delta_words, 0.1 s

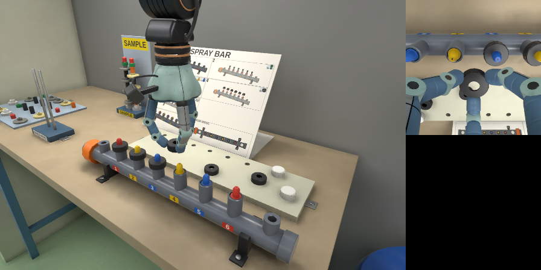R -50 218 427, 0 100 0, -41 0 91, 28, tips 0 -21 147, 20 12 147, -19 11 146. Base. Camera 353, 0 43 90, 100 -1 0

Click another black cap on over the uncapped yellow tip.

R right 6 up 6 near 29 tipnear 1 close 15t500512495i485491493m515491492 B500500500
